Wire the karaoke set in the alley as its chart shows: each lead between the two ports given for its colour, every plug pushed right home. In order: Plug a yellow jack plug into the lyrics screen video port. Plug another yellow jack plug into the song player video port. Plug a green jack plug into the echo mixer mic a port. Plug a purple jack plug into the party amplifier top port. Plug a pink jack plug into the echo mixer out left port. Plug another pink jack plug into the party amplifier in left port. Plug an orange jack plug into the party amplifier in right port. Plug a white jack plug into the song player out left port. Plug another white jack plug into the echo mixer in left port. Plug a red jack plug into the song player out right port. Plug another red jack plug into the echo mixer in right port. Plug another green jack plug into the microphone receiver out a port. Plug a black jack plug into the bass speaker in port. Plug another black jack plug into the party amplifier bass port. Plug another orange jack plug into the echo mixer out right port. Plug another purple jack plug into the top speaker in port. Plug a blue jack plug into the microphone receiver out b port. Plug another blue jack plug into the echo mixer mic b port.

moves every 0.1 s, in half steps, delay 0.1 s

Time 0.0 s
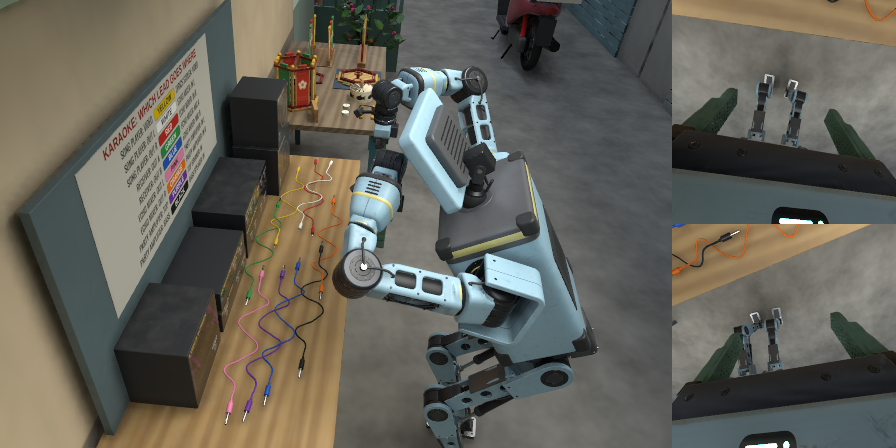C537 R543715617500600500519500598110e611665653 L541726537500600501519499598110e520704469

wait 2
R501500504
R503498508501502502500
R504496512501504502500
R506494518500506503500
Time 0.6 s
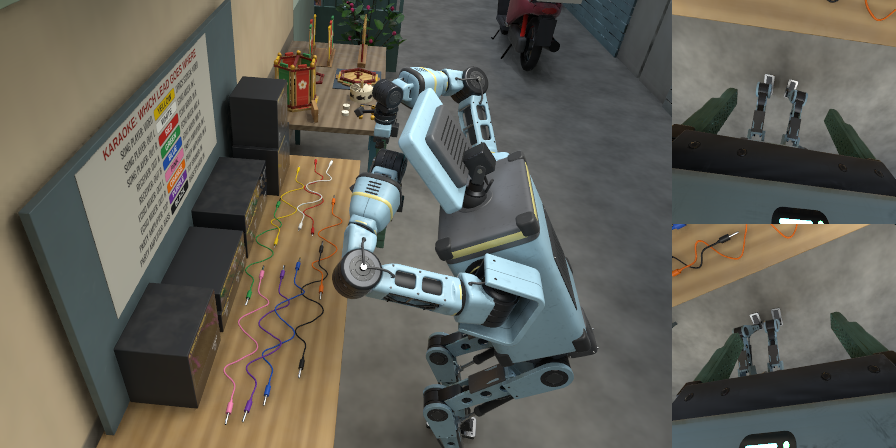C537 R543714619500600500521500598110e612665654 L541726537500600501519499598110e520704469

R510492523500508503500e524500504
R514492527500508503500e528498504
R513492530501510504500e531504507
R516492533501510504500e533508510
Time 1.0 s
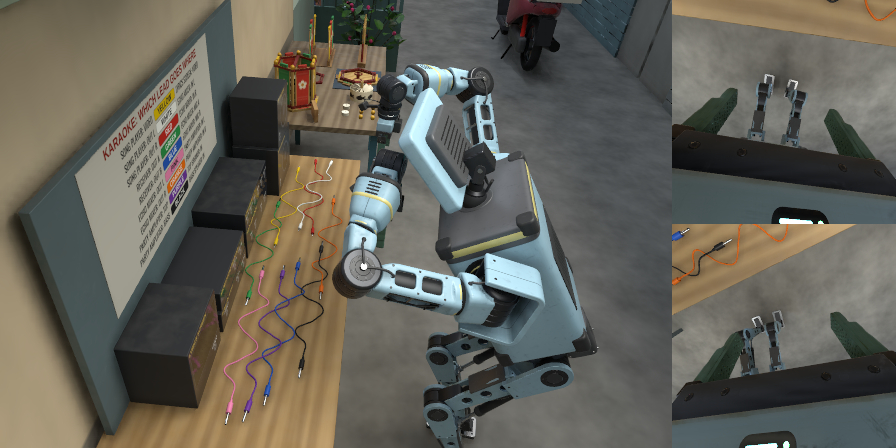C537 R546712625497600500527501596110e618666655 L541726537500600501519499598110e520704469

R519492538499512506500e537510512
R522492541499514506500e541512511
R523492543499514506500e541514511
R526494543499514506500e544518514
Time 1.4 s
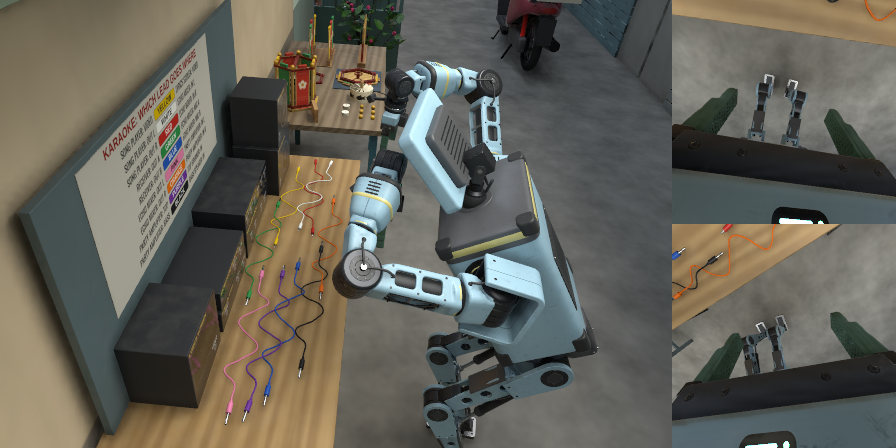C537 R550711634493600500537503593110e627669658 L541726537500600501519499598110e520704469

R529498544498514507500e545522516
R530500545495514506500e547526515
R530502542495514506500e544530514
R531506540495514506500e542534515
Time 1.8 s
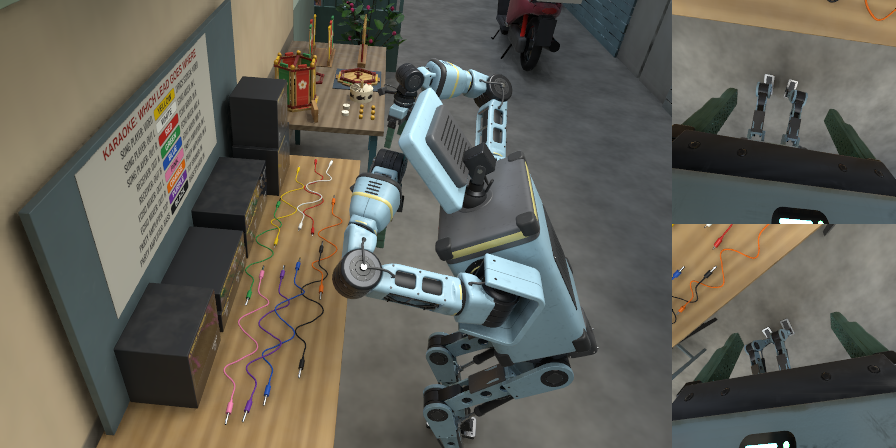C537 R557711643487599497546508588110e637675662 L541726537500600501519499598110e520704469

R531510540494512505500e541538517
R530514535491510505500e538540516
R527518532491510505500e533544517
R524522527492510506500e529548518
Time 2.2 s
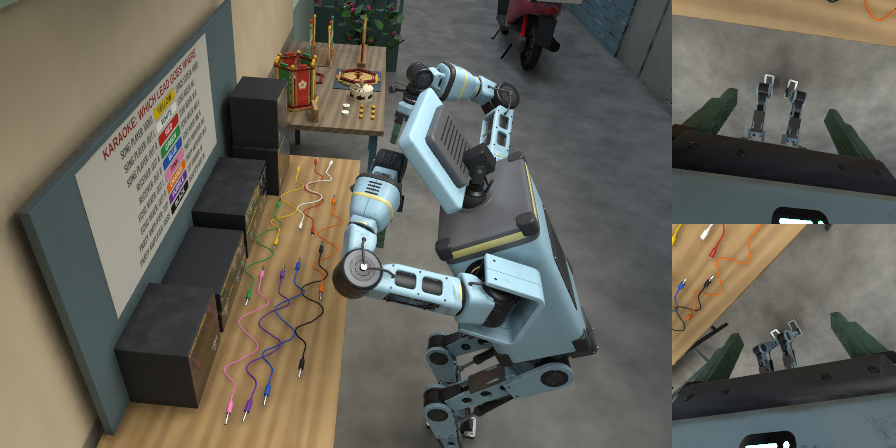C537 R563714651483598492553516583110e646684666 L541726537500600501519499598110e520704469

R520524523491508505500
R516526518491504505500
R510528513491502505500
R505530506490502503500e503554518
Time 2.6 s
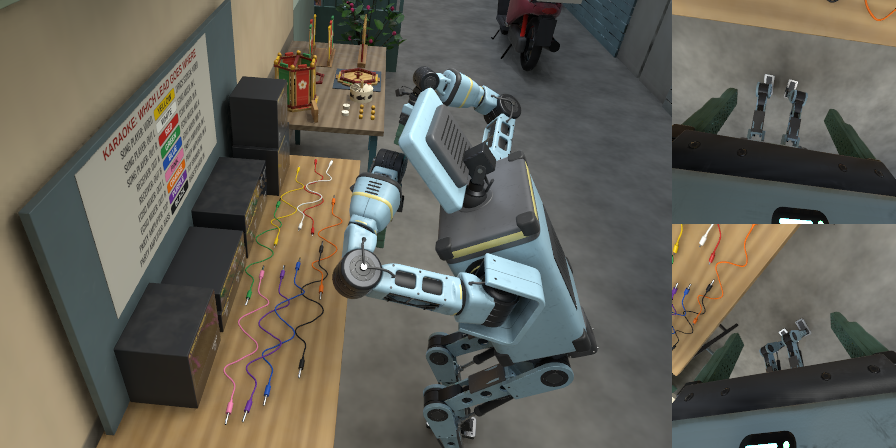C537 R567720655478596486555524580110e650696670 L541726537500600501519499598110e520704469

R501530502491500502500e496554518
R496528498492496503500e491554517
R491526492492494503500e485550517
R487526487494494502500e477546516
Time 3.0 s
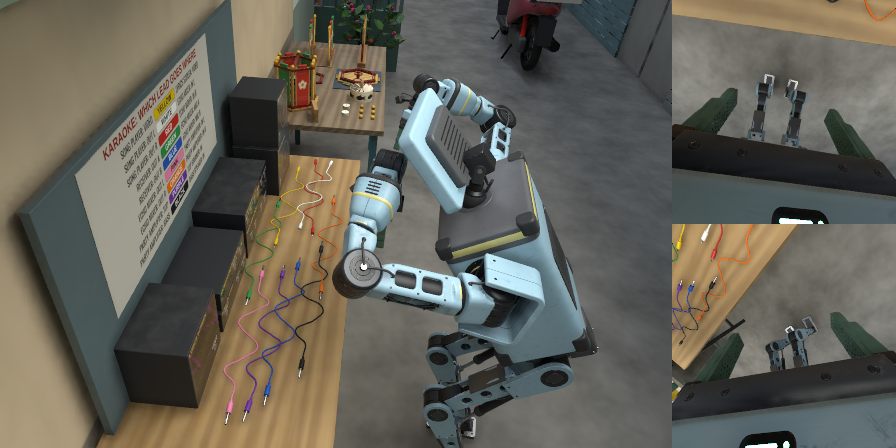C537 R566726655476595479553531579110e648708674 L541726537500600501519499598110e520704469

R482524483496492501500e471540515
R480518480497490502500e465538514
R479514476500490503500e464532513
R478512474501490502500e461524512
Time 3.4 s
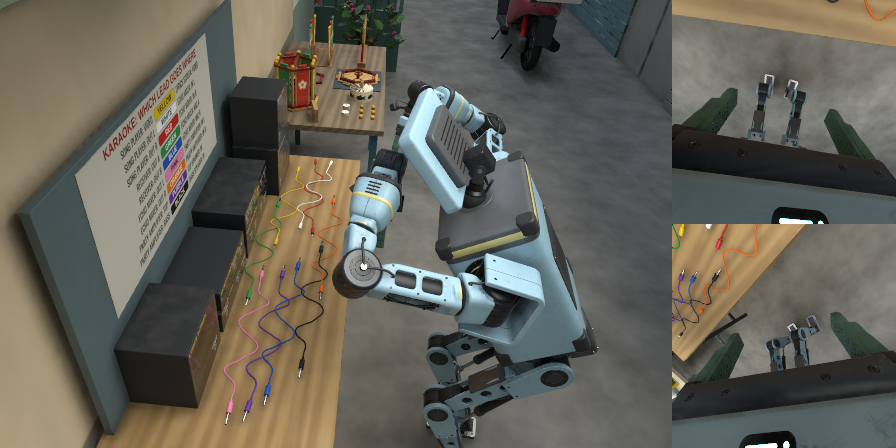C537 R562730650476594475547534582110e641716677 L541726537500600501519499598110e520704469

R476510473503488500500e457520510
R475506471504488502500e455514507
R475502471507488502500e455510504
R478498472508488501500
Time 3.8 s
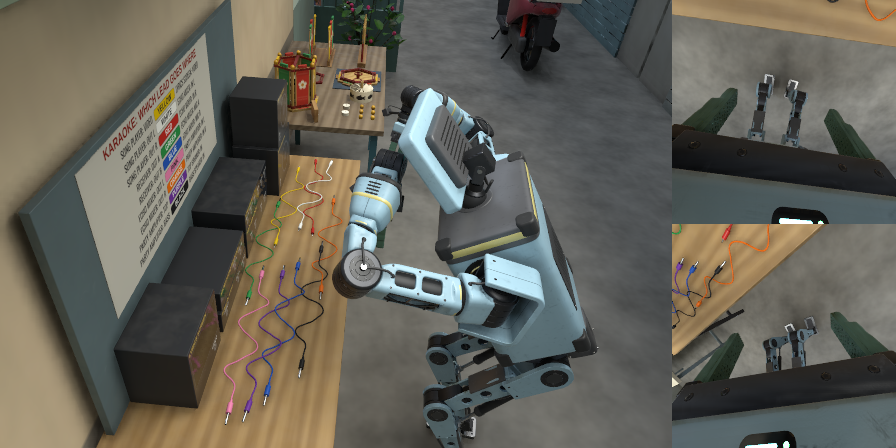C537 R556732644477594476539531587110e631720678 L541726537500600501519499598110e520704469

R478498472508488501500
R479496473510488503500
R482492476511488501500
R483492478513490500500
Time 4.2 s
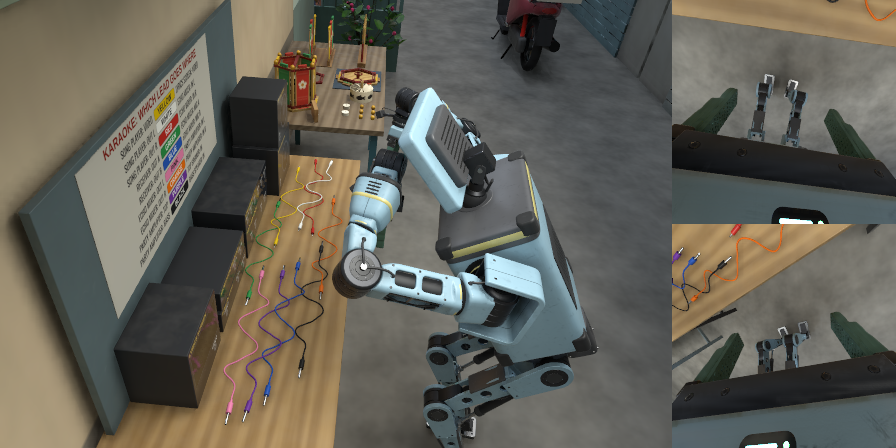C537 R552731638478596481531526592110e623721679 L541726537500600500519499598110e520704469

R486492478513492500500
R487490480514492502500
R487490483512494503500
R491490485511494501500
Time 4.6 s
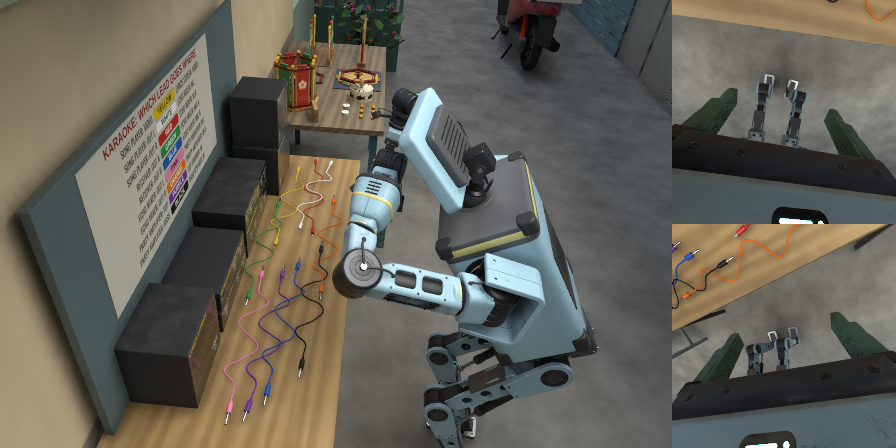C537 R549728633478597490524515596110e609722677 L541726537500600500519499598110e520704469

R493490488511494501500
R491490489511496501500
R493492491511498501500
R495492491510498500500
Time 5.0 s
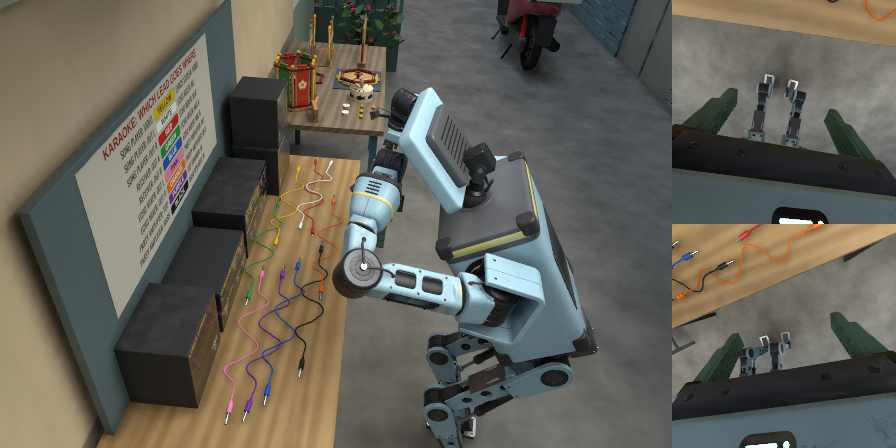C537 R547726631477597498521507598110e602720676 L541726537500600500519499598110e520704469

R498492494508498501500
R498494497507498502500
R498496497506498501500e570400502 Le502500499
R498496497504498499500e570402502
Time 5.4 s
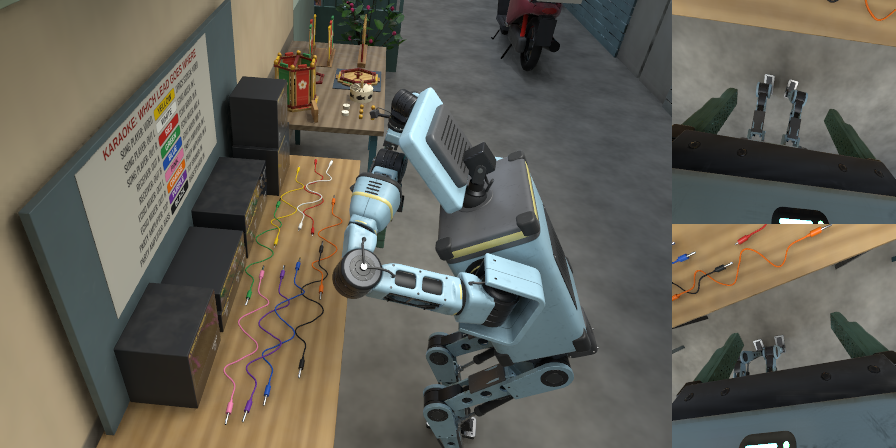C537 R546725629477597504519501598110e603714675 L541726537500600500519499598110e520704469

R501498502
hold
hold
R498502501500500500500
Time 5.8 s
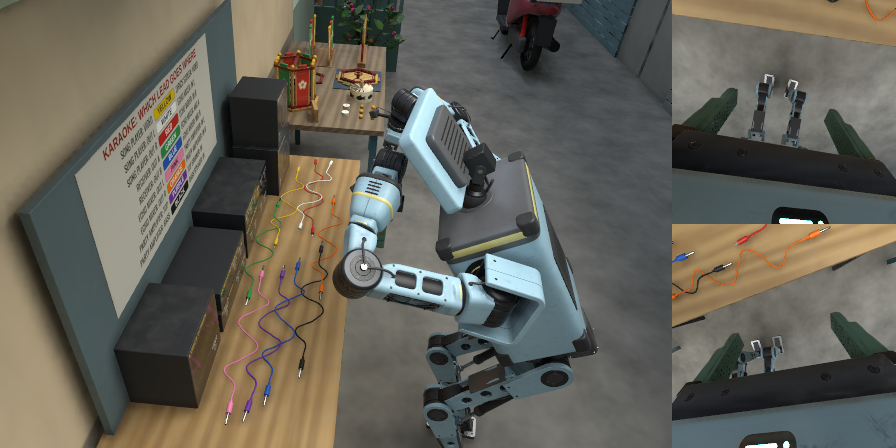C537 R546724630477597504519500598110e610705675 L541726537500600501519499598110e520704469

hold
hold
B500501500
B502504501
B505510503
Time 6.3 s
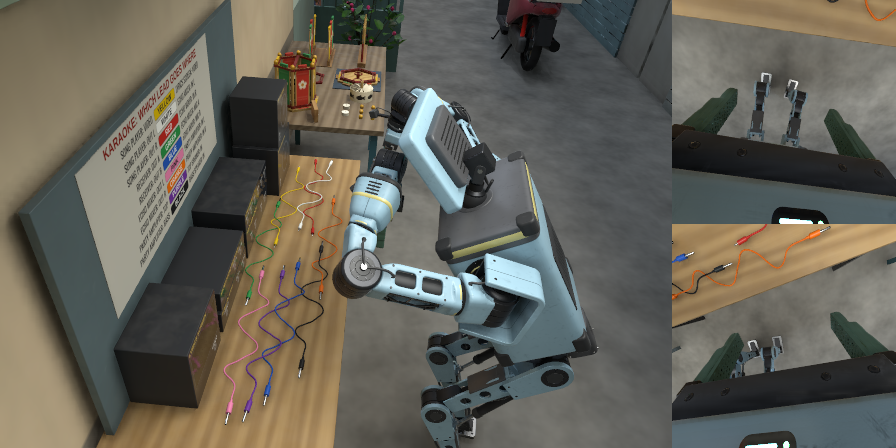C537 R546725630477597504519500598110e610705675 L541726537500600501519499598110e520704469

B507515504
B509520505
R500498497 B511524506
B513528507
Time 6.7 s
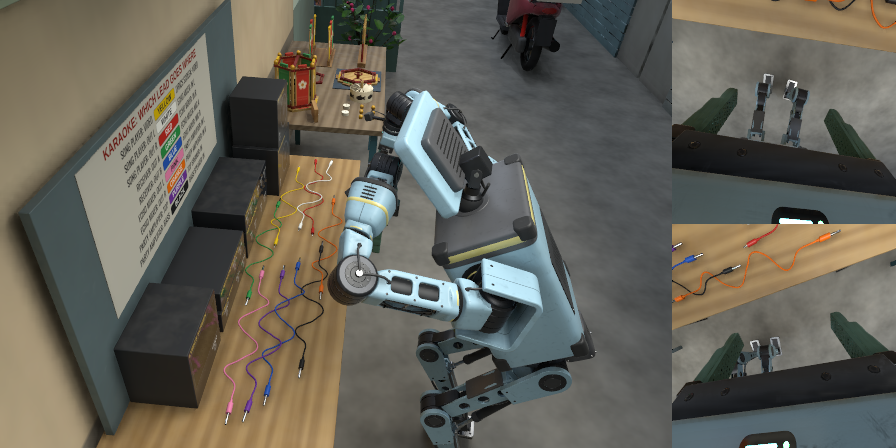C537 R540725622477597504518500598110e602705667 L536726529500600500518500598110e515704459

B514531508
B515534509
B516535509
B516536509
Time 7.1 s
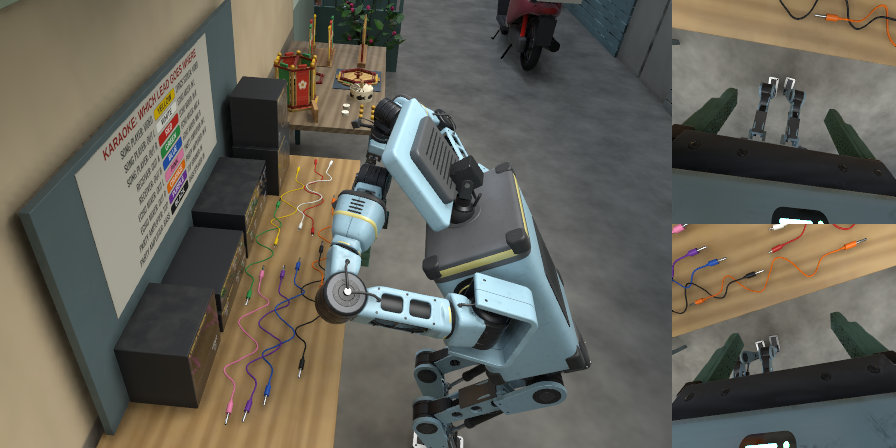C537 R529724606476597504515500599110e589705653 L527726513500600500515499599110e507704443

B516536509
B515535509
B515533509
B514531508
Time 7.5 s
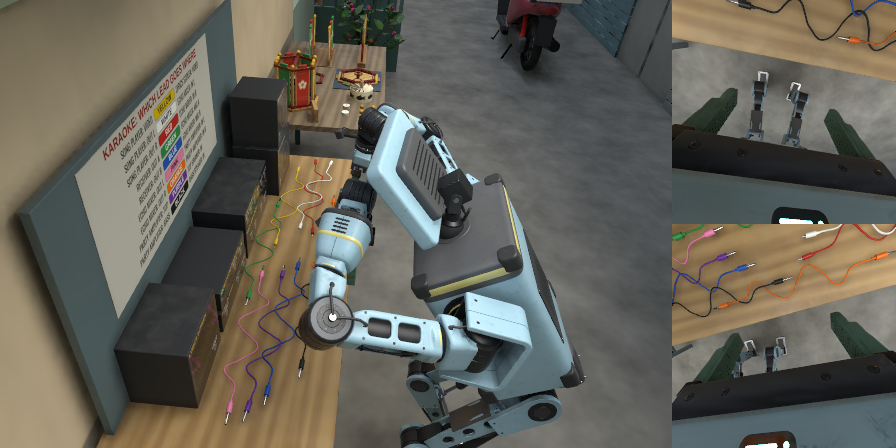C537 R517724589476597503513500599110e576705637 L518726496500600501513499599110e500704425

B512527507
B510523506
B509519505
B507515504
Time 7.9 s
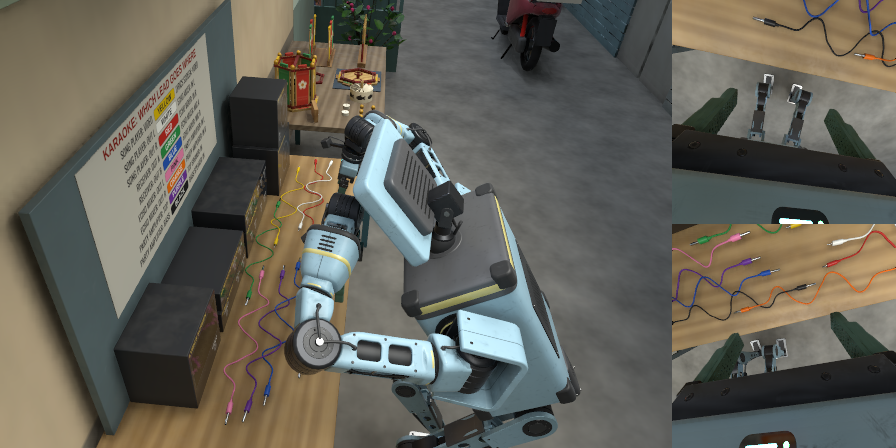C537 R508724576476597503510500599110e567705626 L511726483500600501510499599110e496704413

B504510503
hold
hold
hold
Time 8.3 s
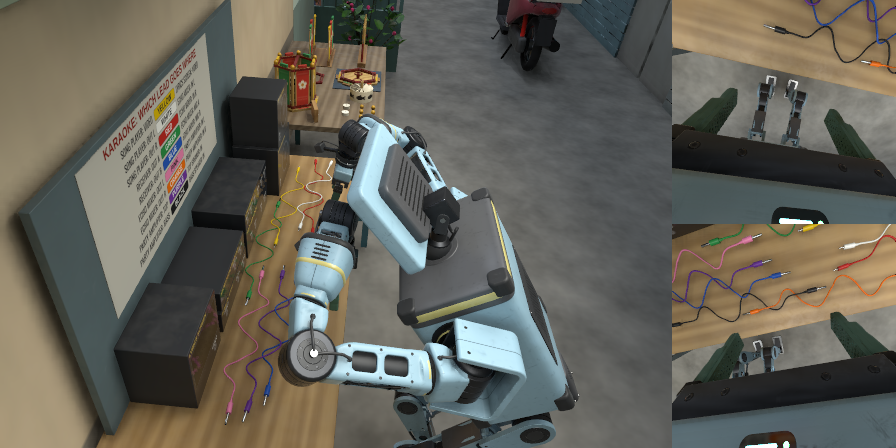C537 R506724572476597502510500600110e565705624 L510726479500600501510499600110e495704410

hold
hold
hold
hold
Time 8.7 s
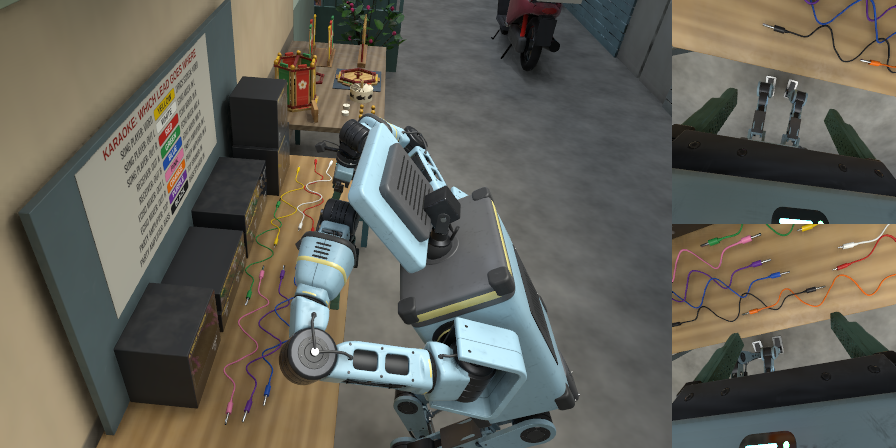C537 R506724572476597502510500600110e565705624 L510726479500600501510499600110e495704410

R483520513499484506460 L489500456499500506460e515478441
R464538525500470510460 L476498410500500510460e535460385
R458544527500466510460 L472496392503500510460e551460367
R459544529499464511460 L472498395500500510460e562464374
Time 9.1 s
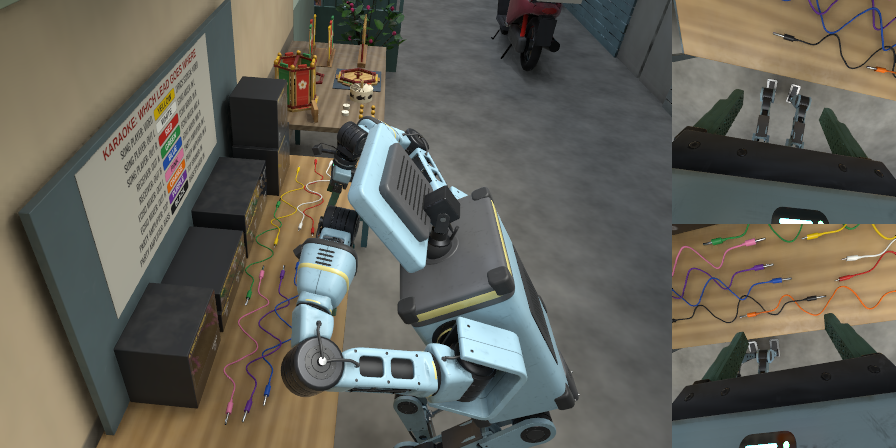C537 R501730576472596498495501600082e568710626 L506726467495600501510500600081e502697391

R459544532499464511460 L473498397500500510460e570474385
R459544532499466511470 L472496398502500509460e566500396
R459544529497466512500 L472496395502500509466
R459544529497464512500 L472498395500500510500
